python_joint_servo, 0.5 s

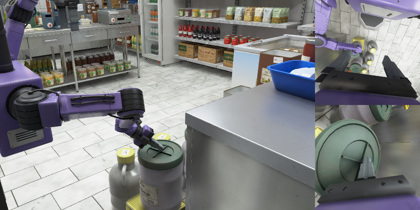R joints 91 26 52 97 8 89 10, 588 -190 625, 66 -38 -64, 55 -32 77, 0. L joints 155 6 86 68 91 149 -168, 291 -36 1189, 0 0 -100, 0 100 0, 94. Torso joints 563. Camera -98 -1075 1301, 56 73 -38, 79 -62 -2
right.servo_j([1.585, 0.458, 0.911, 1.694, 0.145, 1.557, 0.179])
right.gripper.move(0.000)
left.servo_j([2.710, 0.097, 1.494, 1.182, 1.594, 2.605, -2.927])
left.gripper.move(0.094)
torso.move(0.563)

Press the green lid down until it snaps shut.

right.servo_j([1.533, 0.435, 0.906, 1.634, 0.132, 1.521, 0.205])
left.servo_j([2.705, 0.089, 1.483, 1.167, 1.589, 2.610, -2.944])
